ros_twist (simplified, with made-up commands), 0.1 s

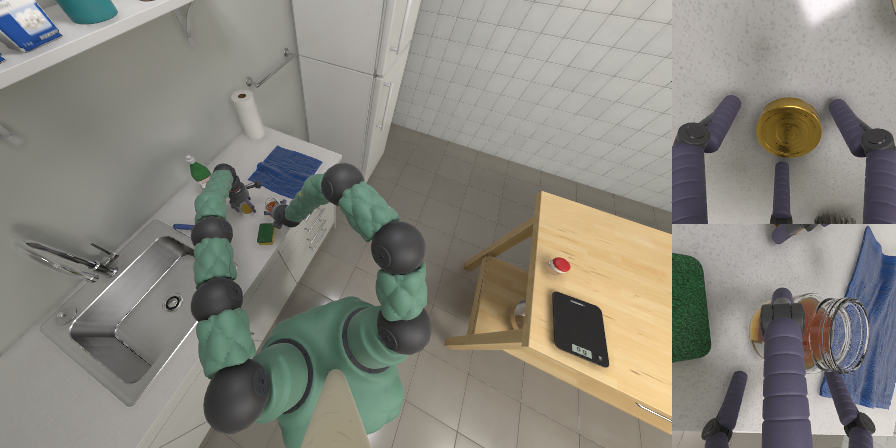R 654 46 45, 67 24 -71, 66 24 71, 85. L 751 175 15, 4 -2 -100, -79 -62 -2, 79. Camera 40 -21 914, 46 -17 -87, -34 -94 0

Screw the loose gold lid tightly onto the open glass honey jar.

right_twist: {linear: {x: 0.000, y: 0.000, z: 0.000}, angular: {x: 0.00, y: 0.00, z: 0.00}}
right_gripper: {position: 0.085}
left_twist: {linear: {x: -0.004, y: 0.001, z: 0.000}, angular: {x: 0.00, y: 0.00, z: 0.00}}
left_gripper: {position: 0.079}
